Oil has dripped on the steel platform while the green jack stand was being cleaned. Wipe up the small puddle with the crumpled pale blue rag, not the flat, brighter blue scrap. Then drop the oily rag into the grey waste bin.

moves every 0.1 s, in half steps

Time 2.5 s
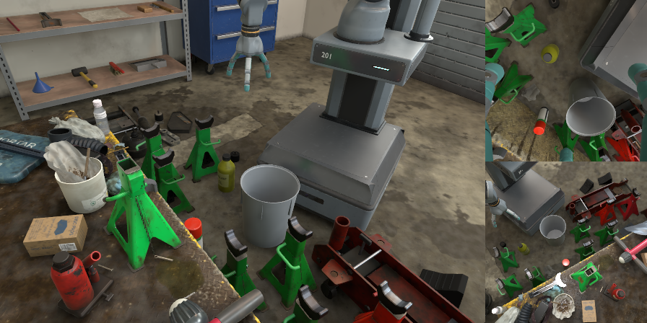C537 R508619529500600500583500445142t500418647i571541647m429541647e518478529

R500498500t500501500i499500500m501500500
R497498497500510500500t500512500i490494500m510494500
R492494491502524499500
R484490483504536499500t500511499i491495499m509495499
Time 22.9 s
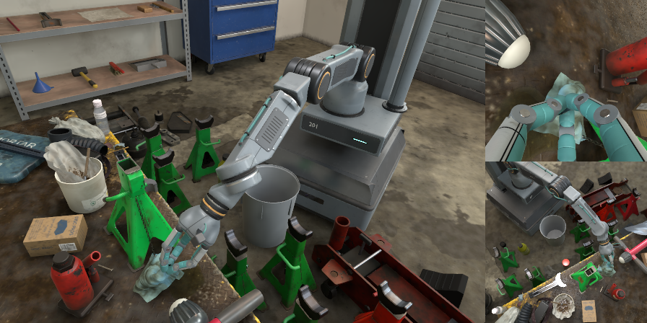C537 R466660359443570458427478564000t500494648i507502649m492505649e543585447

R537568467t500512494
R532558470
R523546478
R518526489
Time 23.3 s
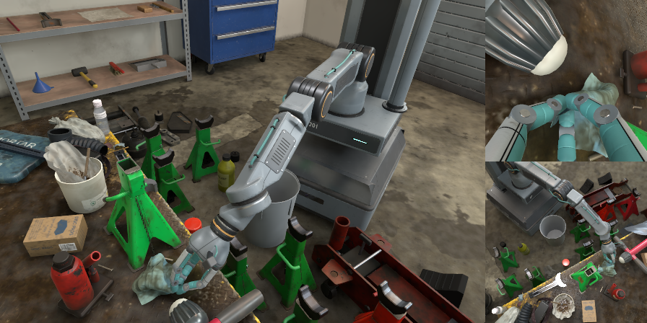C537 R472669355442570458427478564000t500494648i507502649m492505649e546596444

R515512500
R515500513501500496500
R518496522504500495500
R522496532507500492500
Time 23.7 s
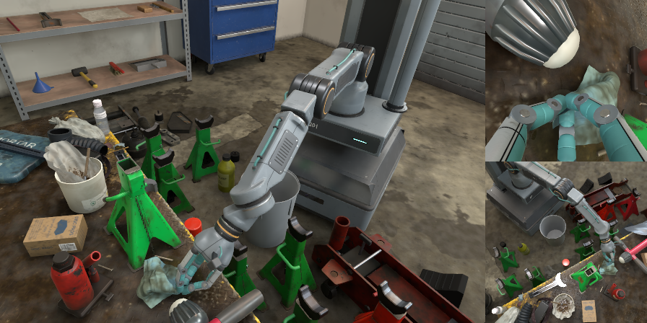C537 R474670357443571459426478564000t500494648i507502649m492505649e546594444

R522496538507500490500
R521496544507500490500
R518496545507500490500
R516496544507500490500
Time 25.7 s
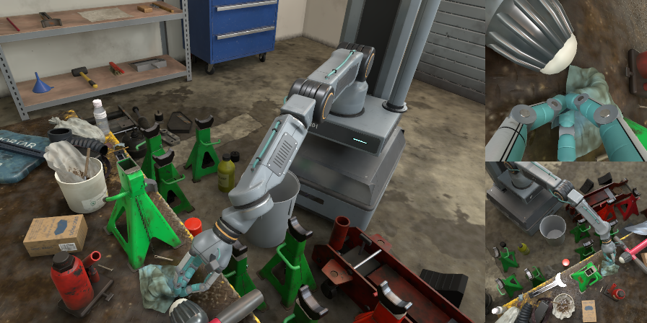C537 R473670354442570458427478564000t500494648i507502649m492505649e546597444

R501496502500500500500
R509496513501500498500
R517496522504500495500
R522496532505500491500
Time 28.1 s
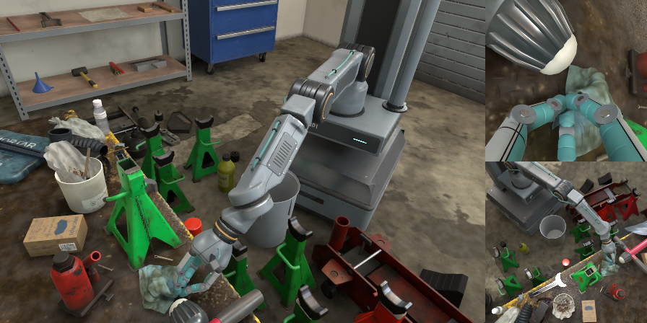C537 R472670354442570458427478564000t500494648i507502649m492505649e546597444

hold
hold
hold
R501498502
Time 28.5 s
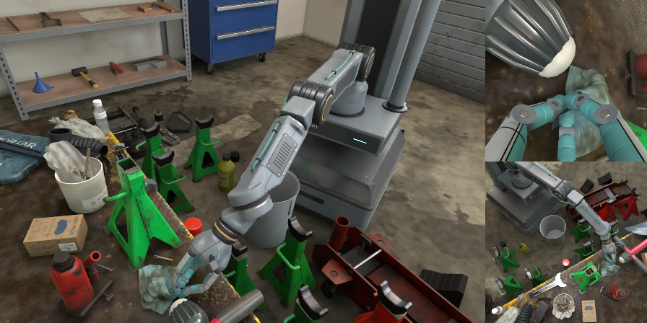C537 R472670354442570458427478564000t500494648i507502649m492505649e546599444

R502498507
R507496511501500498500
R512496516503500497500
R517496522504500493500
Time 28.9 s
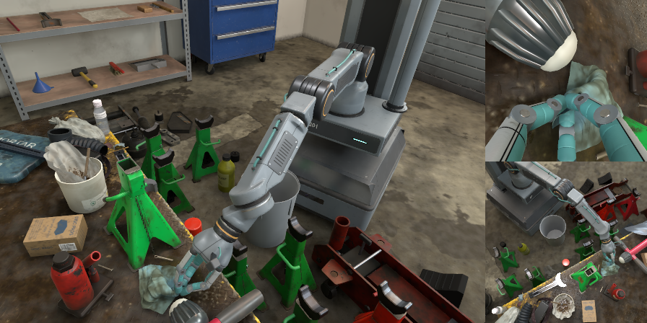C537 R473670356443571459427478564000t500494648i507502649m492505649e546595444

R519498527506500493500
R522496532507500492500
R525496535507500492500
R525496535507500490500
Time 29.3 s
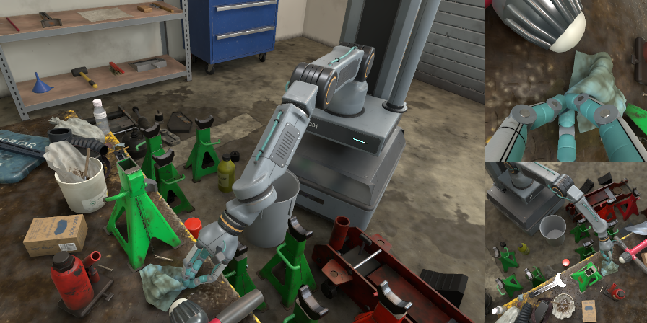C537 R477670361446575461426479563000t500494648i507502649m492505649e547587445

R525496535507500490500
R526496533507500492500
R524496530505502491500
R521496527504500493500
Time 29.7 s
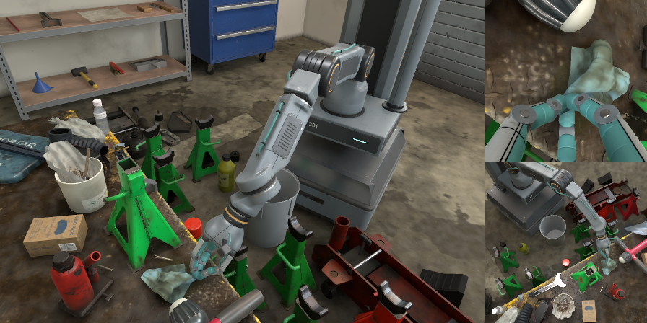C537 R481670366450579464425481563000t500494648i507502649m492505649e547580446

R518498524504500493500
R511498518
R509498511503500497500
R503498503
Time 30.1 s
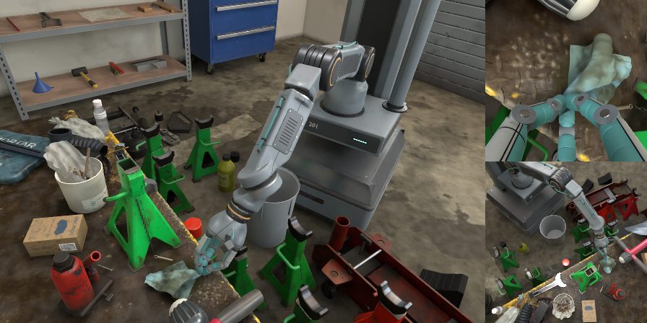C537 R483670369452580465424482562000t500494648i507502649m492505649e547576447

R500496494500500500500
R494498484497500503500
R491498474496500507500
R489498467493500508500
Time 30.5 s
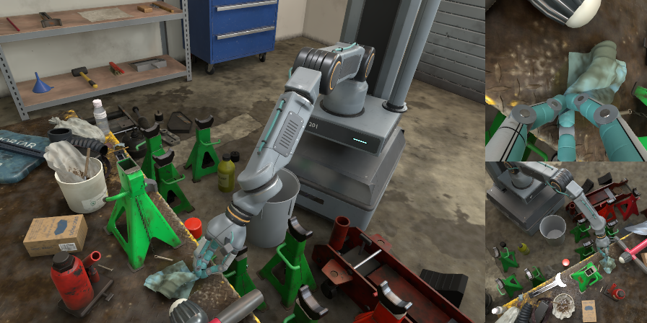C537 R482670366450579464424481563000t500494648i507502649m492505649e548578446

R487498465493500508500
R485498464493500508500
R487498467494500507500
R490498472494500507500
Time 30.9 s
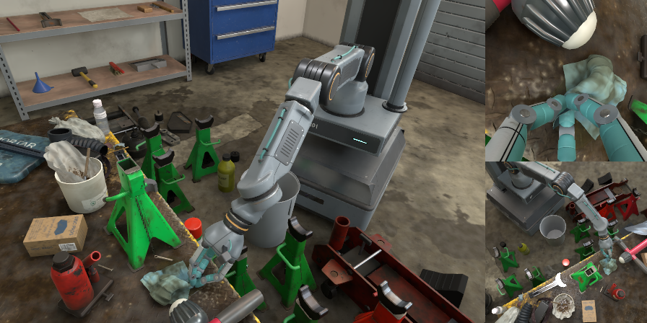C537 R480670360447576462425480563000t500494648i507502649m492505649e548585444

R493498481
R498496493
R503496505500500500500
R508496515503500497500
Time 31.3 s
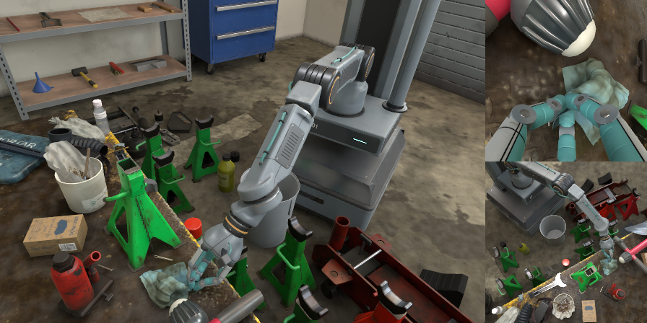C537 R480670359446575461426480564000t500494648i507502649m492505649e548587444

R512496524504500495500
R516496532507500492500
R516496536507500492500
R518498539507500492500
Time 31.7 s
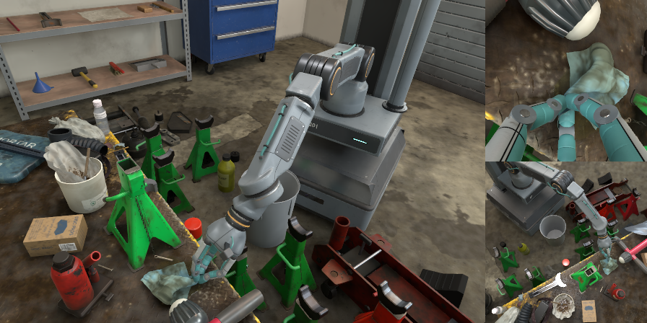C537 R482670364449578463425481563000t500494648i507502649m492505649e548581445

R516496536505500491500
R514498529504500493500
R509498519504500495500
hold
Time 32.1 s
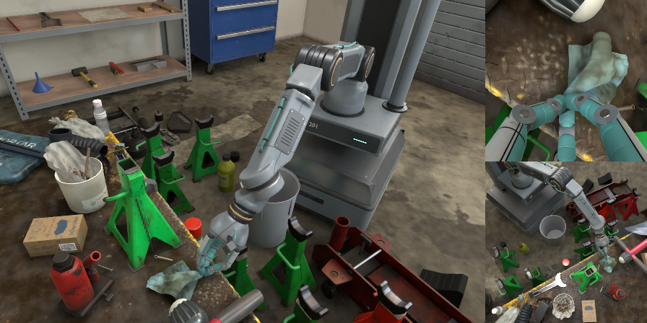C537 R484670368452581465424482562000t500494648i507502649m492505649e548576446

R500496500500500500500
R497498491499500502500
R493498481497500503500
R490498476496500505500
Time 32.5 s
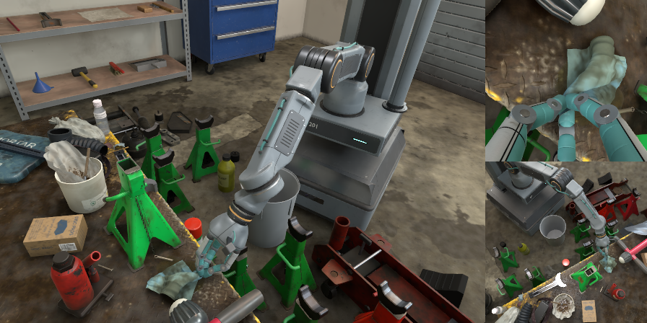C537 R484670366451580465424481563000t500494648i507502649m492505649e548577446

R490498472494500507500
R490498470493500508500
R489498467493500508500
R490498470496500507500
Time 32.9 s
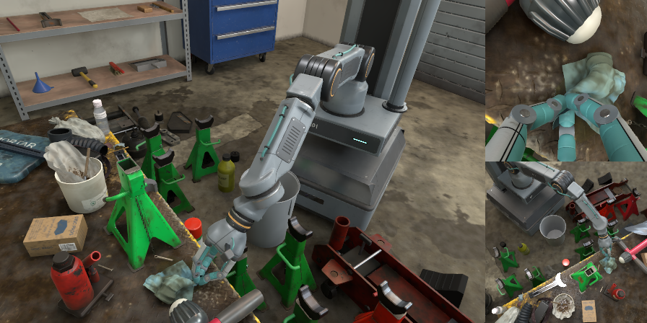C537 R482670361448577462425480563000t500494648i507502649m492506649e548582444

R491498474496500505500
R491498481496500505500
R493498488
R497498495
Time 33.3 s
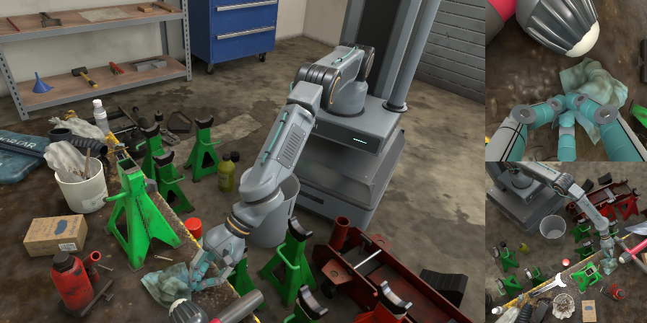C537 R481670358446575461426479564000t500494648i507502649m492505649e549587443

R501496502500500500500
R505496512501500498500
R507496519501500496500
R509496526504500495500
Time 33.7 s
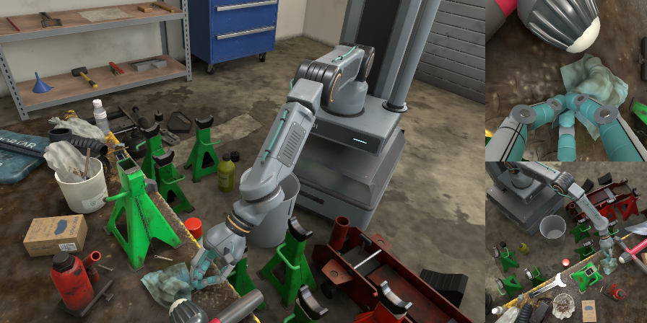C537 R481670360447576462425480563000t500494648i507502649m492505649e549585444

R512496529504500493500
R514498531506500493500
R514496531504500493500
R514498531504500493500
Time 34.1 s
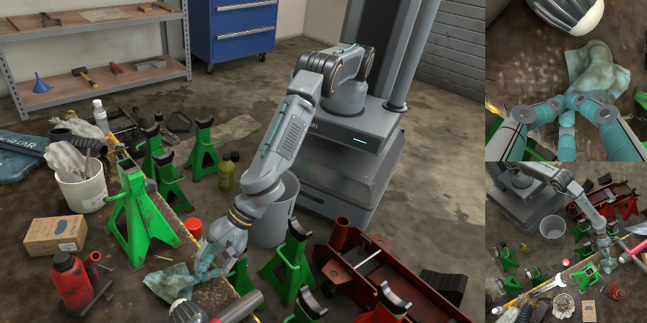C537 R483670365450579464425481563000t500494648i507502649m492505649e549580445

R511496526504500493500
R508498521504500495500
R506498514503500497500
R502498507
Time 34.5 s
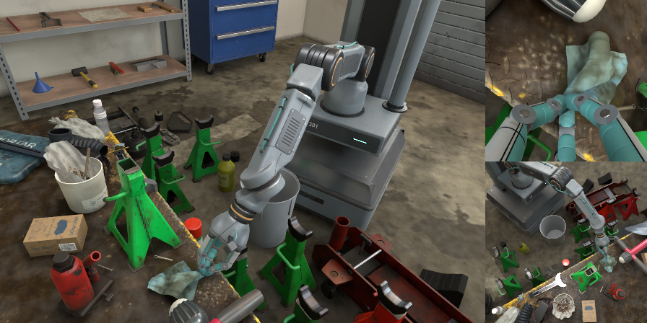C537 R485670368452581465424482562000t500494648i507502649m492505649e548576446

R501498498
R497498491498500501500
R494498484497500503500
R492498477496500505500
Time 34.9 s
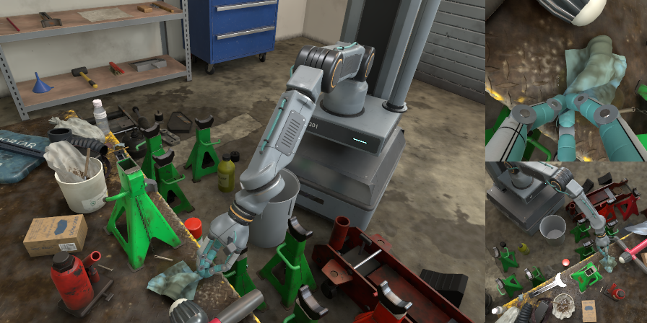C537 R484670366451580465424481562000t500494648i507502649m492505649e548577446

R490498472496500507500
R488498469494500507500
R488498469494500507500
R490498472494500507500
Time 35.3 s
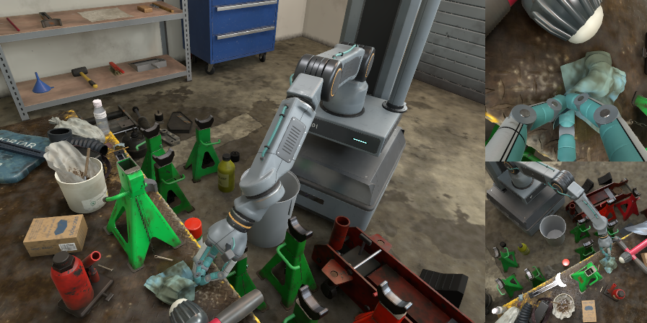C537 R482670361449577463425481563000t500494648i507502649m492506649e549582444

R491498474496500507500
R493498481
R496498486497500503500
Rt500513493i483492490m518489489
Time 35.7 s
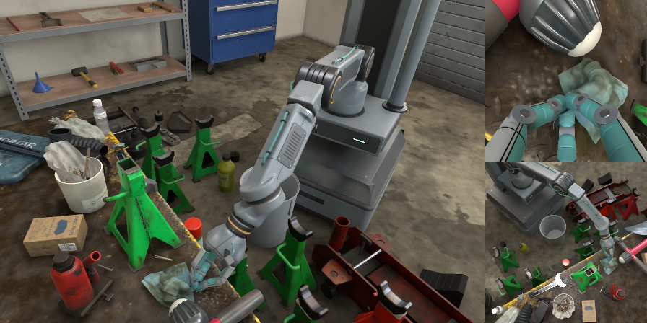C537 R481670358447575461425480563000t500494648i507502649m492506649e549586443

Rt500512494i484493491m516489490
hold
hold
R509496505501500498500
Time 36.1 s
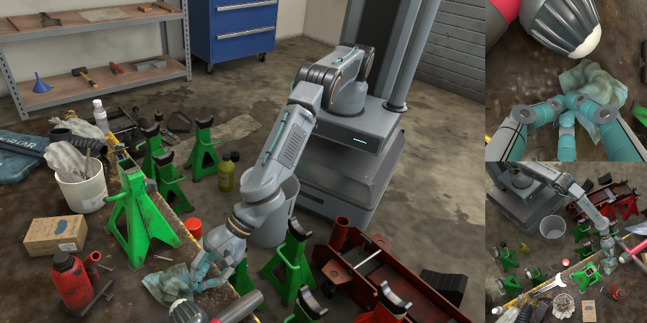C537 R481670358446575461425480563000t500494648i507502649m492506649e549587443

R519496508503500497500
R527496516504500495500
R528496527506500493500
R525496536507500492500
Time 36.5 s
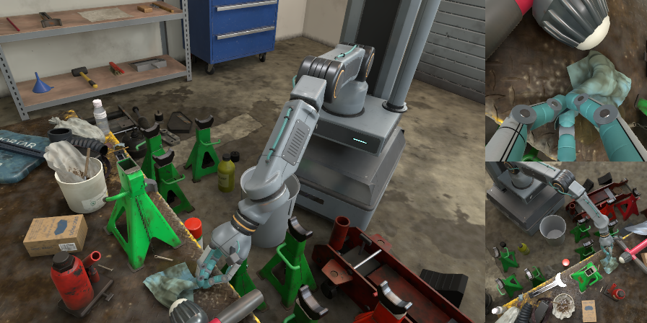C537 R485670361449577463425480563000t500494648i507502649m492506649e550583443

R519496541507500490500
R510498543507500490500
R500496542
R492498535504500495500
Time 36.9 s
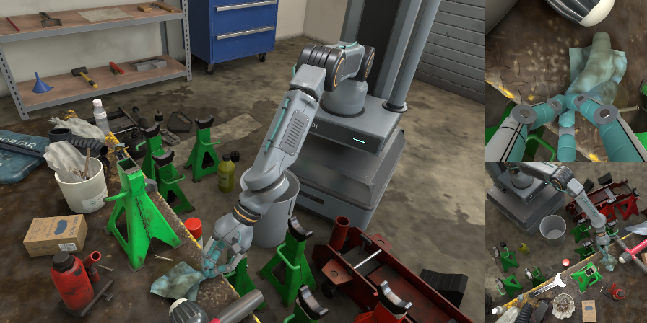C537 R487670368452581466424482562000t500494648i507502649m492505649e550576445

R484496527
R478498512500500500500
R472498502497502503500
R473498492496502505500
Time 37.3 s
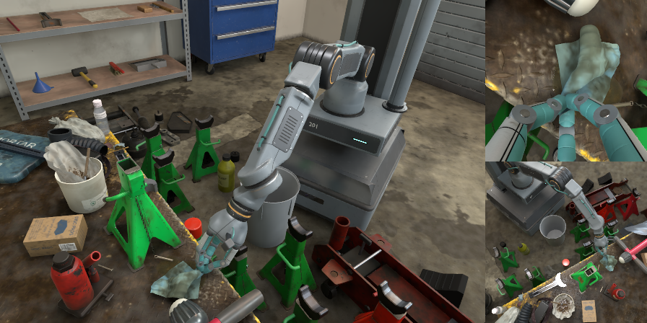C537 R483670370452581465424482563000t500494648i507502649m492505649e547575447

R476498482496500505500
R482498476496500507500
R490498472496500507500
R498498470496500507500
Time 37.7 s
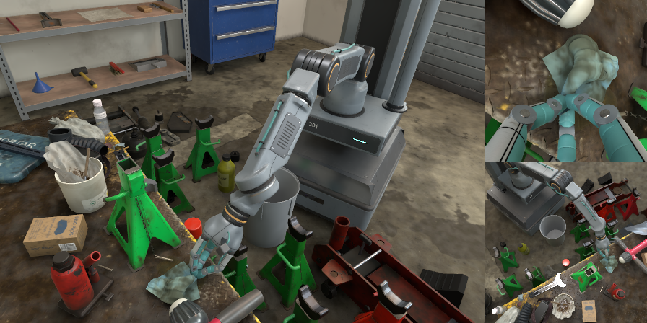C537 R480670366449578464425480563000t500494648i507502649m492506649e547580446

R507498471
R515498477
R521498485498500499500
R527496493501500498500t500513493i483492489m518489489
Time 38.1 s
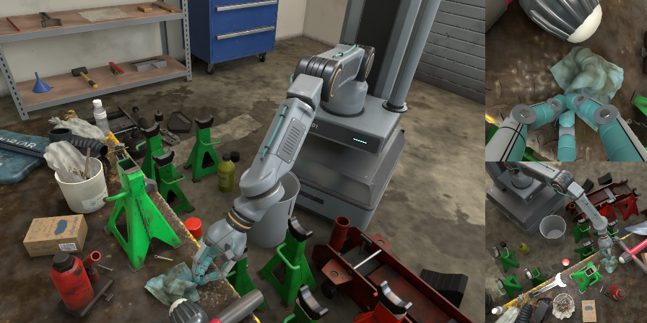C537 R483670362448577463425480563000t500494648i507502649m492506649e549582444

R528496504501500496500t500512494i484493491m516489490
R527496514504500495500
R522498523504500493500
R517496528504500493500
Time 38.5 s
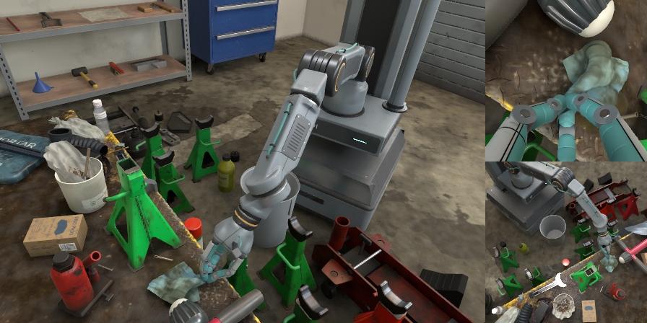C537 R487670364451580465425481563000t500494648i507502649m492506649e550579444

R510496530504500493500
R499498531504500495500
R490498528
R483498522
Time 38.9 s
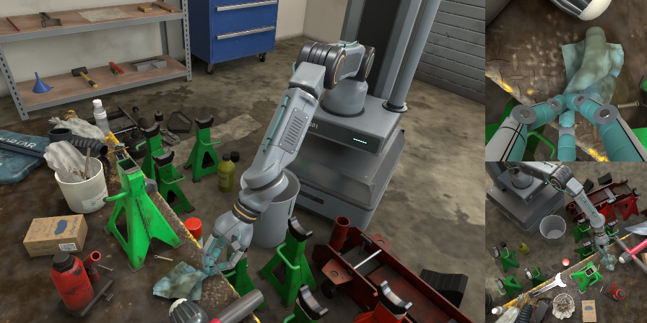C537 R487670369453581466424482562000t500494648i507502649m492506649e549575446

R478498512
R474498503499500502500
R472498496497500503500
R475498486496500505500
